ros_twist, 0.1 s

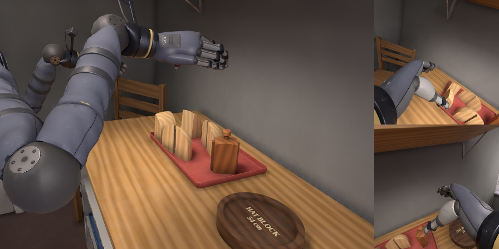R 499 -395 383, 79 26 -55, 50 -80 33, 96, tips 15 -12 123, 21 106 124, 4 106 125, -13 107 122, -28 104 102. L 543 97 265, 61 -63 -48, -77 -63 -14, 96, tips 15 12 123, 21 -106 124, 4 -106 125, -13 -107 122, -28 -104 102. Base. Camera -1 -945 502, 61 71 -35, 77 -64 4

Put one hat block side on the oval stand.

right_twist: {linear: {x: 0.000, y: 0.000, z: 0.000}, angular: {x: 0.00, y: 0.00, z: 0.00}}
right_gripper: {position: 0.096}
right_thumb: {thumb_x: 0.000, thumb_y: 0.000, thumb_z: 0.000}
right_index: {index_x: 0.000, index_y: 0.000, index_z: 0.000}
right_middle: {middle_x: 0.000, middle_y: 0.000, middle_z: 0.000}
right_ring: {ring_x: 0.000, ring_y: 0.000, ring_z: 0.000}
right_little: {little_x: 0.000, little_y: 0.000, little_z: 0.000}
left_twist: {linear: {x: 0.000, y: 0.000, z: 0.000}, angular: {x: 0.00, y: 0.00, z: 0.00}}
left_gripper: {position: 0.096}
left_thumb: {thumb_x: 0.000, thumb_y: 0.000, thumb_z: 0.000}
left_index: {index_x: 0.000, index_y: 0.000, index_z: 0.000}
left_middle: {middle_x: 0.000, middle_y: 0.000, middle_z: 0.000}
left_ring: {ring_x: 0.000, ring_y: 0.000, ring_z: 0.000}
left_little: {little_x: 0.000, little_y: 0.000, little_z: 0.000}
cmd_vel: {linear: {x: 0.128, y: -0.001}, angular: {z: -0.12}}
